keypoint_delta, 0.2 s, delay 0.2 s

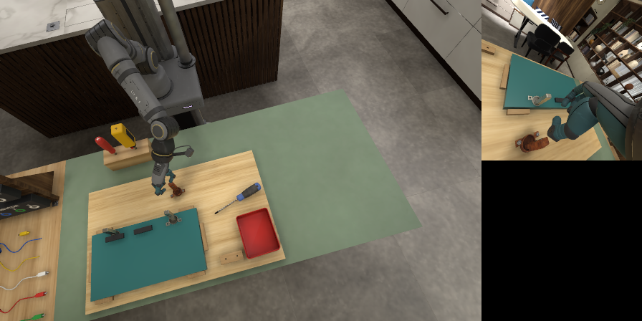R -311 755 265, -1 100 -9, -47 -9 -88, 13, tips 14 21 91, 14 58 91, 5 37 62. Base. Camera 1774, -7 90 42, 100 8 0

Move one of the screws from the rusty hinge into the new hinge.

R524596509457495529478501531t500501500i500498499m499500500 B500500500
